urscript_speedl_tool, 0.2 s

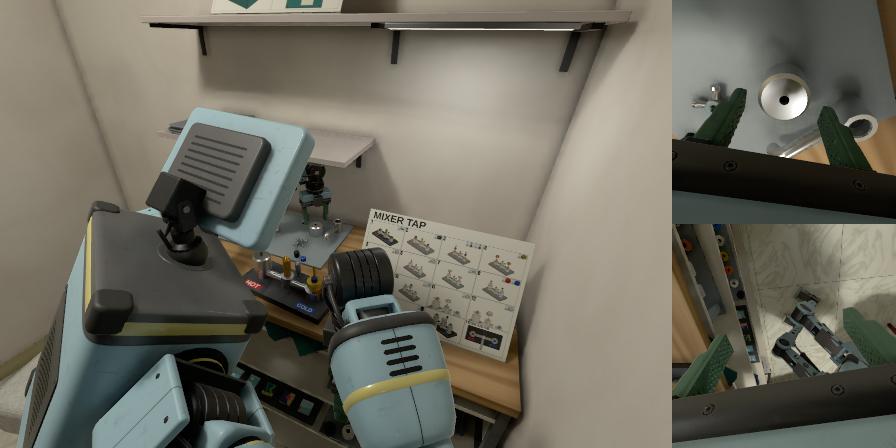R 33 470 313, 0 100 0, -30 0 -95, 110. L -71 610 1073, 0 100 0, 91 0 41, 71. Base. Camera 687, 1 51 86, 100 -1 0

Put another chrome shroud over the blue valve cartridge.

speedl(in_tool([0.000, 0.000, 0.000, 0.00, 0.00, 0.00]), a=5) # right
rq_move(0) # right
speedl(in_tool([0.000, -0.001, 0.056, 0.00, 0.00, 0.00]), a=5) # left
rq_move(90) # left
set_base([0.000, 0.000, 0.00])
